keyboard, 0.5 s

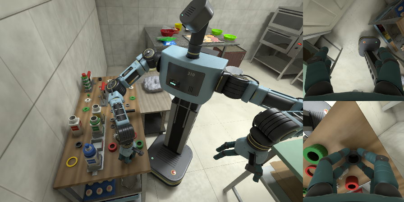R -90 734 362, 0 100 0, -48 0 -88, 15, tips 19 -15 130, 19 16 130, -19 16 130, -19 -16 130. L 331 489 225, 0 100 0, -83 0 56, 112, tips 19 66 131, 19 -66 131, -19 -66 131, -19 66 131. Base. Camera 1628, 3 66 75, 100 -5 0

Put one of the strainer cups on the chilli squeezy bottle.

R> a51 r83 w41 x15
